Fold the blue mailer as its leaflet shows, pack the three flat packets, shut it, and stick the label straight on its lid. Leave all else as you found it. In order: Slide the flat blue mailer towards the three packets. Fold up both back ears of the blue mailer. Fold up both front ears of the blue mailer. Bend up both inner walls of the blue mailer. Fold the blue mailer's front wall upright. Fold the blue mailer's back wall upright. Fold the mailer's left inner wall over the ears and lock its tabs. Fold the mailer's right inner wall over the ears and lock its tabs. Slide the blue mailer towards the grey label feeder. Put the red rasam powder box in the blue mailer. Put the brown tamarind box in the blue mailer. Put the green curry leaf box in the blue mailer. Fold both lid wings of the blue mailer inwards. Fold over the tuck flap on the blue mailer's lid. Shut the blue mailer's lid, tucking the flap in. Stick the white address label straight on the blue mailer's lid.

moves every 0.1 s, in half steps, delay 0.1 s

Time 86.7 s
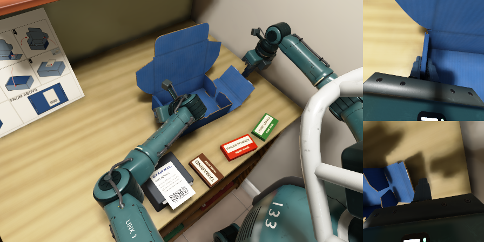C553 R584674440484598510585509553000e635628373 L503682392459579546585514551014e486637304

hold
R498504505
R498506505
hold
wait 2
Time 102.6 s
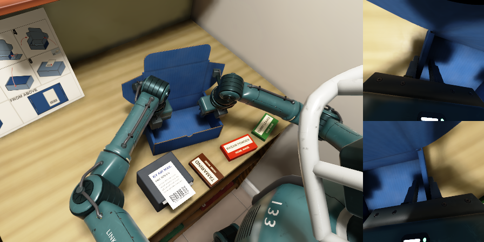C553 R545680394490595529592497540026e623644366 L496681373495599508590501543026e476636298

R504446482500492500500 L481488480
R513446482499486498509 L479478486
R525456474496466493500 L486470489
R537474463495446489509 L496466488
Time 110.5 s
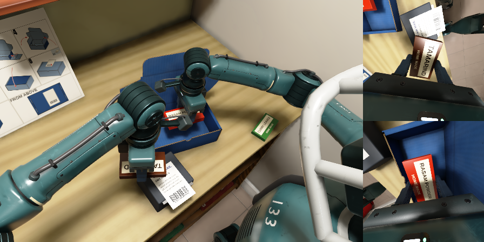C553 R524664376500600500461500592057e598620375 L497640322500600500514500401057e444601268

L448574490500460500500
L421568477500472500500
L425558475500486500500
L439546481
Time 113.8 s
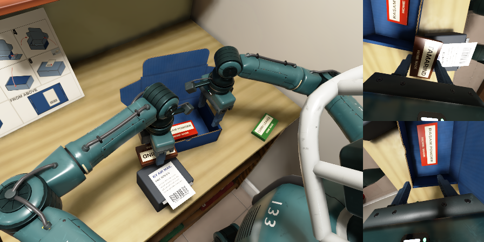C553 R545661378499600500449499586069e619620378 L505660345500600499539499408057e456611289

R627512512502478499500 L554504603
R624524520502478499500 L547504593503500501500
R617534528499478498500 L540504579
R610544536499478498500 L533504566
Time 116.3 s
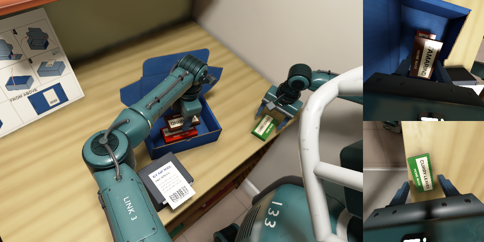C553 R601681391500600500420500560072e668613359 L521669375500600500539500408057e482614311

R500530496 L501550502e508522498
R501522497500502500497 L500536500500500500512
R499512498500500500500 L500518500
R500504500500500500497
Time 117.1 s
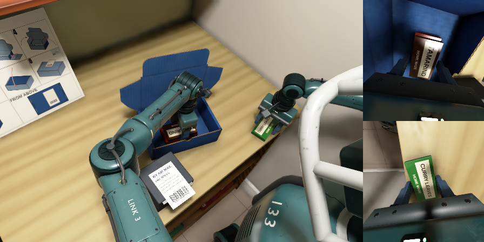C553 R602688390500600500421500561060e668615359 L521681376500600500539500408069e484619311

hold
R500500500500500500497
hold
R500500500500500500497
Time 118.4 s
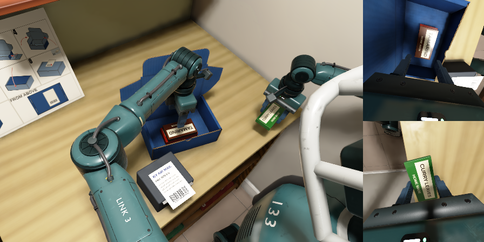C553 R597669390499600501426499567054e667611361 L515659373500600501539500408060e476609309

R380488480498524501500 L391468461502500495497e426482437
R379498478500524500500 L390468459
R379498478500522500500 L390468464500500496497
R377498479500522500500 L394466489500500496500
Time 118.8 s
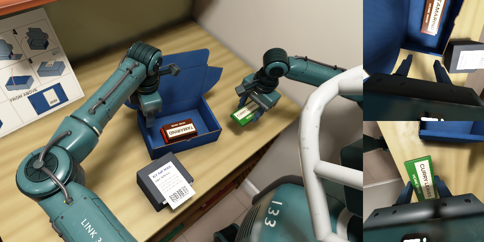C553 R573665385500600500437500578054e647618372 L492651365504600502539500408054e460606296

R380498480498522501500 L400468519500500496497
R380498480498524501500 L424472554501500497500
R385498480501522502500 L456478576501500497497
R392498481501520502500 L500488572501500497500
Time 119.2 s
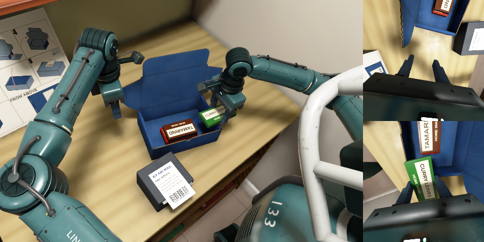C553 R548664381501600499451501587054e622622377 L472645368508600502539499408048e458603293

R404498483501516502500 L532494554504500498497
R421496486 L544498534
R438498489500502500500 L538500521502500499497
R466500495 L523502511
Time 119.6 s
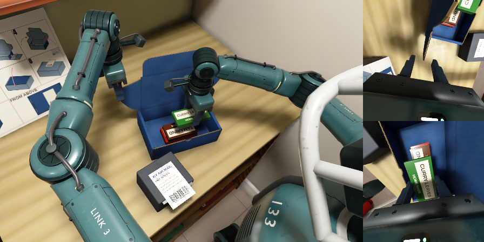C553 R528664377500600500461500592054e601622376 L475643379510599503539499408042e468600303

R487500497 L509502504500500500497
R500500500
L500500500500500500497
hold
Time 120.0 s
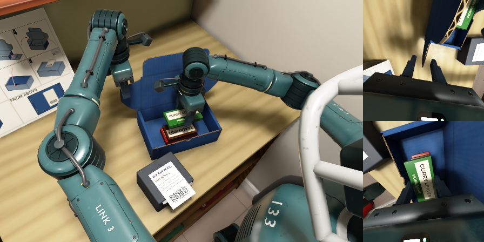C553 R523664377500600500461500592054e597622375 L478643380510599503539499408036e469601304

L500500500500500500497
R501500502
L500500500500500500497
hold
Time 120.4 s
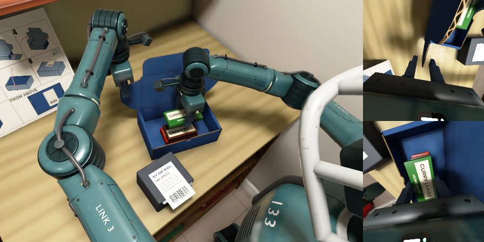C553 R523664377500600500461500592054e597622375 L478643380510599503539499408030e469601304

hold
R500528500e506506499
R500556500
R501564502
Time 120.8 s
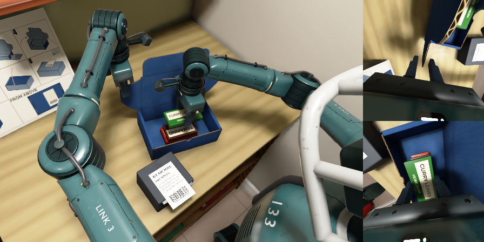C553 R523666377500600500461500592054e597622375 L478643380510599504539499408027e469601304

R500552500
R500538500
R500526500500500500512
R498514501
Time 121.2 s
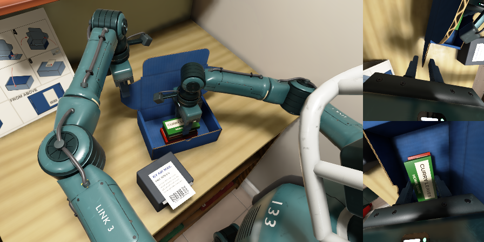C553 R523677377500600500461500592054e598627374 L478643381510599503539499408027e469601304

hold
hold
R502492499500500500497
R502458499
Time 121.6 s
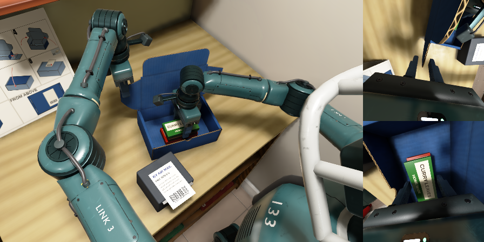C553 R523679377500600500461500592066e598627373 L478643381510599503539499408027e469601304

R506420504
R533406517499500503497
R567416531
R597436545499500503497
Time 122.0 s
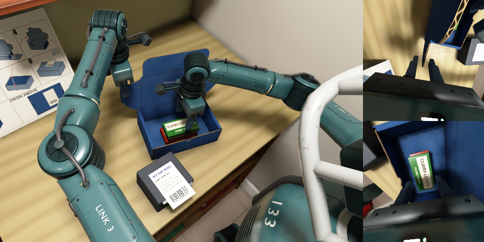C553 R526666378500600500461500592060e600622376 L478643380510599504539499408027e469601304

R607454551497500504500e606476514
R615464554497500504497
R614464557497500504500
R602464565497500504497
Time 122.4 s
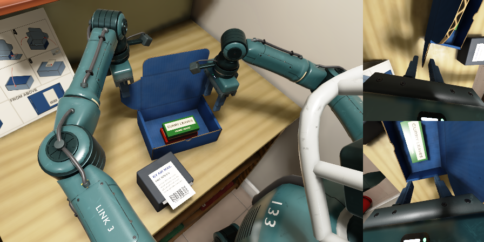C553 R547654388497600499461500592054e621617379 L478643381510599503539499408027e469601304

R583466577497500504500
R540468592497500504497
R492474596497500504500
R453482566499500503497
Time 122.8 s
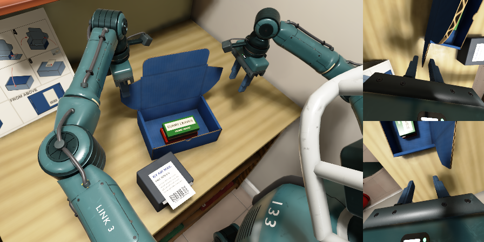C553 R564647404493600496461501592048e634613378 L478643380510599504539499408027e469601304

R436492528500500504500
R438496498500500504497
R453500488
R473502491500500500497
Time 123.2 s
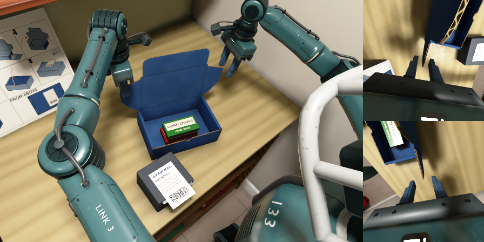C553 R553645412490599495461501592042e621611380 L478643380510599503539499408027e469601304

hold
R497500499500500500497
hold
R500500500500500500497
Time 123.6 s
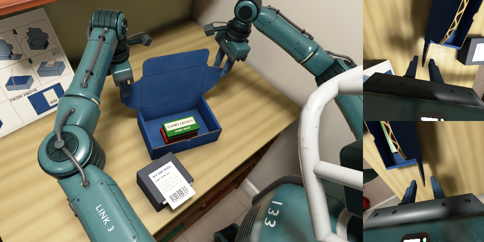C553 R550645411490599495461501592036e619611380 L478643381510599503539499408027e469601304

hold
R500500500500500500497
hold
R500500500500500500497
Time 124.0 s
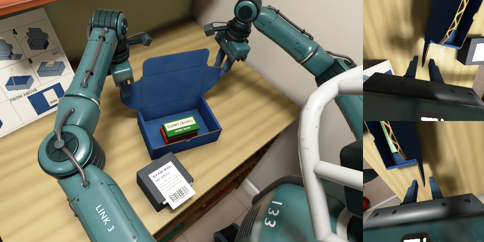C553 R550645411490599495461501592030e619611380 L478643381510599503539499408027e469601304

R500500500500500500495 L501500502500500500495
R498500501500500500495 L502498504
R498498501500500500495 L502498504500500500495
R498498501500500500495 L503498501500500500495
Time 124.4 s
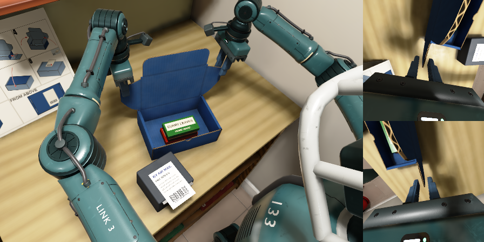C553 R550645411490599495461501592022e619611380 L478643381510599503539499408022e470601305

R500500500500500500495
R500500500500500500495 L500500500500500500495
R500500500500500500495
R500500500500500500497 L500500500500500500496
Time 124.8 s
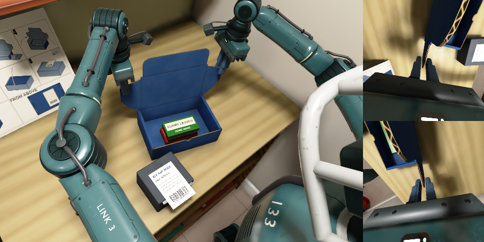C553 R550645411490599495461501592012e618611380 L478643381510599503539499408012e470600305

R500500500500500500497
L500500500500500500497
R500500500500500500497
hold
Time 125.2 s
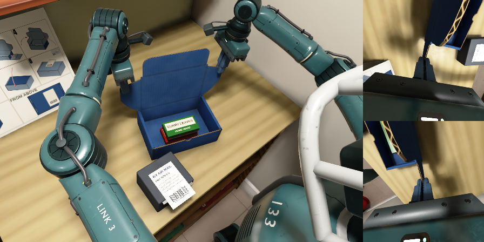C553 R550645411490599495461501592004e618611380 L478643381510599503539499408002e470600305

R501500497500512500500 L503500496500488500500e490496494
R504500489500532500500 L505500488500468500497
R505500479500550500500e520504499 L511500481500450500500
R504500473500562500505e521506498 L516500478500438500500
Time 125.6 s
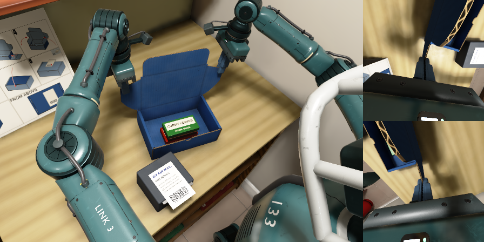C553 R550645410490599496471501596002e619612380 L479643380510599504548499412001e468600304

R502500472500566500500e517506498 L520500481500434500505
R498500474500568500500e506506499 L521500483500432500500
R494500474497570499500e502504499 L524500486500432500500
R491500473497570499500e497506499 L525500487500430500500
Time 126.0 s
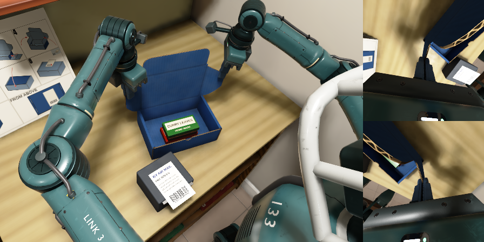C553 R550645405490599502515500599002e623613379 L482643376506599508581500442002e463602299

R487500475497568499500e494496501 L527500491499432498500
R486500476497568499500e490488503 L527500495499432498500
R483500479497568499500e486488503 L528500497500432500500
R481500480500570500500e479496502 L530500501500430500500
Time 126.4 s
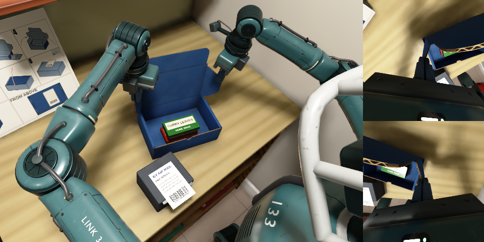C553 R548645400492599506560500580002e622612379 L488643374502600510599500487002e463602299

R478500484498566501500e475486504 L527500504500434500500
R478500487498562501500e475482504 L523500506500436500500
R487506484510548506500 L521506496511452504500
R503516471528526515500 L518516478530476512500e464510464
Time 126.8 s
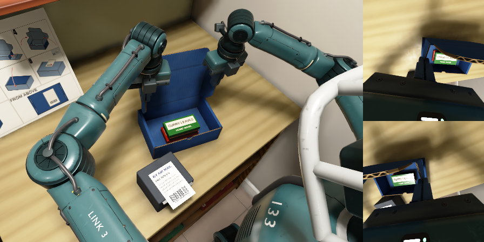C553 R544645396496599509590500544002e618610380 L494643374497600509594500534002e466602302

R516526461544508520500 L518526460547494517500e442518438
R520536456552502523500 L517536453554498522500
R520544459557502525500 L516544456558500522500
R520550465559498524500 L513552460557504525500
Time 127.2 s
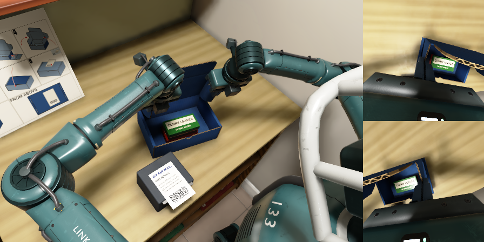C553 R545650389485592537594501535002e627614379 L497647368483592536590499543002e457605292

R519546470555496519510 L512550462552506523500
R512526483533498512500 L509532478532504515500
R503508492 L504512491
R500502500 L500500500502502499500
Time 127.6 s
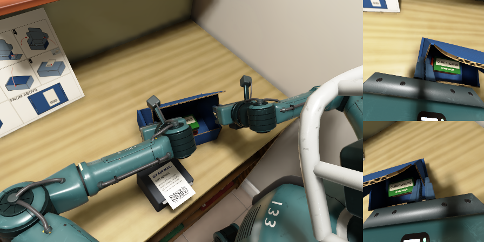C553 R549658383472570566593501538012e633622376 L499656362471570565591499541002e453615284

R503500496501498497508 L500500500
R510484484502494495500
R519472475504492494500
R527476486
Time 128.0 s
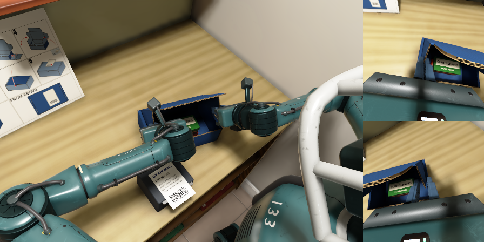C553 R549657382472569566592500539020e633622376 L499656362472570566592499540002e453615283

R532490506496498500500
R535500516477500512500e578472481
R537496515458502523504e605462467
R531482513446502532500e608456457
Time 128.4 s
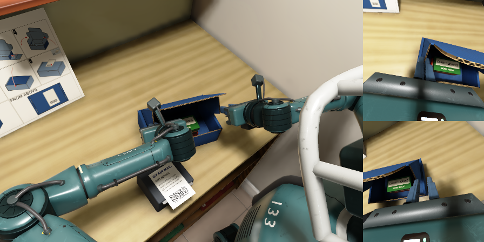C553 R556654381469573562591503541020e642618374 L499656361472570566592499540002e453615283

R521468510441502534500
R507456505439502535500
R497452499439500535500
R492454497441500534500
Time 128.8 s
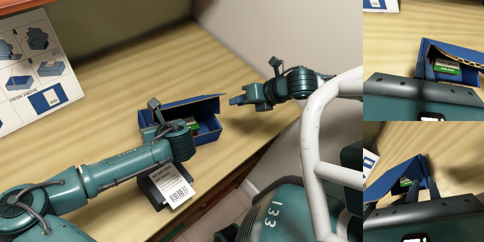C553 R560648383452582531587540530024e661610365 L500656362472570566592499540002e453615283

R487456496440502532504
R481462494438502533500
R477470489439502535505
R473480487439502535500
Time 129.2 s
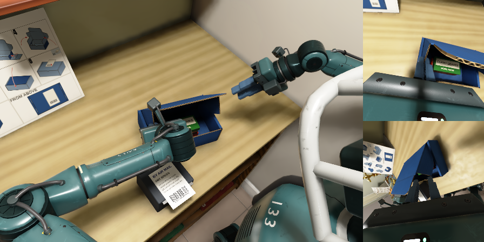C553 R558639383433574498574567505024e666608362 L499656361472570566592499540002e453615283

R470488486439502535504
R471496488439502535500
R474498488441502534500
R476498488441500534500
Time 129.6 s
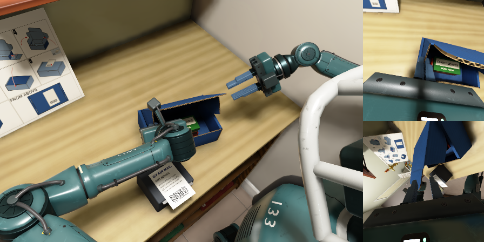C553 R552636381417548473555579471031e665613362 L499656361472570566592499540002e453615283

R478498488441502534500
R482498491443502533500e483568488
R486498494450502530500e481578480
R489500496469502518500e483560484
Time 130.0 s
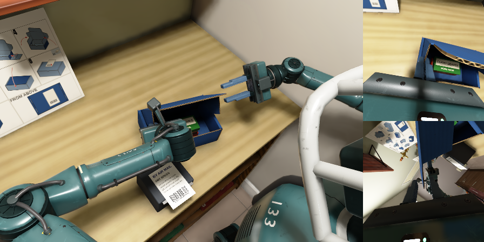C553 R547636379409513462535571439031e662624361 L499656361472570566592499540002e453615283

R491500496e489530492
hold
hold
hold
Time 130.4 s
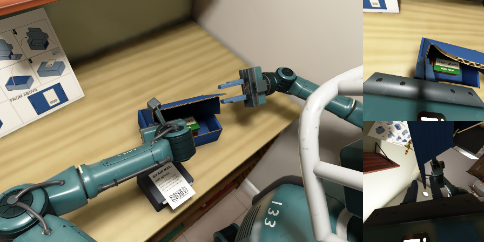C553 R545636378408500462529564429031e660632359 L499656362472570566592499540002e453615283

R503500501500500500495
R504500503 L500500500502500499510
Re498506496
R501500502500500500495
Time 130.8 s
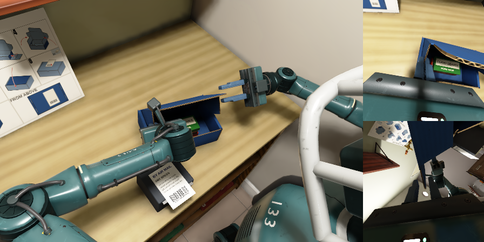C553 R546636378408500462529564429026e660632359 L500656361472570566592499540002e453615283

hold
R500500500500500500495
hold
R499500498500500500495
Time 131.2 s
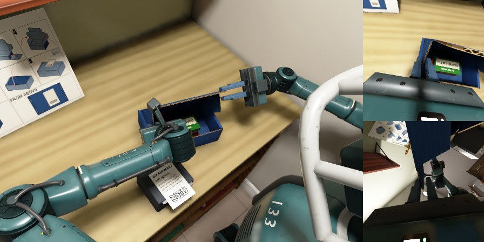C553 R546636378408500462529564429016e660633358 L500656362472570566592499540012e453615283

hold
R500500500500500500497
hold
R500500500500500500497
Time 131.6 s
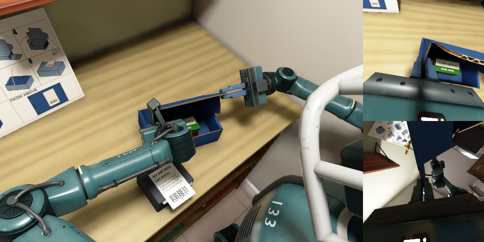C553 R546636378408500462529564429006e660633358 L500656361472569566592498540012e453615283

hold
L502498499498500501508
L506484486498504505500
L505470470499508507500
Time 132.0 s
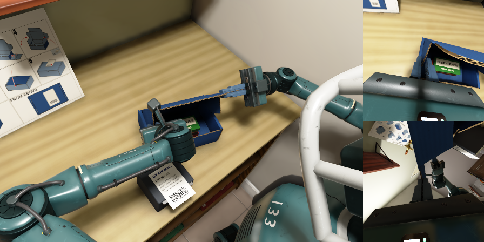C553 R546636378408500462529564429002e660633358 L500656361472570566592499540016e453615283

R500502500502500499505 L464476460498506505500e465474448
R500502500505500502500 L423488458496506502506e453472412
R500510500525500510500e493526490 L427478470488516504500
R502516499547500519500e484552477 L459456485481532507506
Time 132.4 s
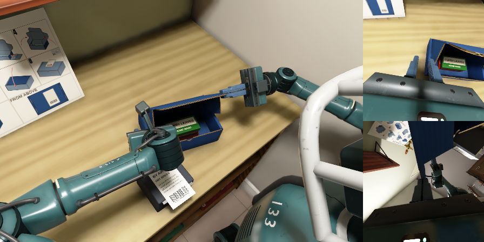C553 R546636378408500461528567431002e660633358 L491652353473570566594503535026e447610274

R503522501559500524500e477566467 L479438495478540509500
R503522501563502527500e478556471 L487436496478542509507
R500522500565502527500e484540477 L512442505478542509500
R500520500563500527500 L539458516476542510506
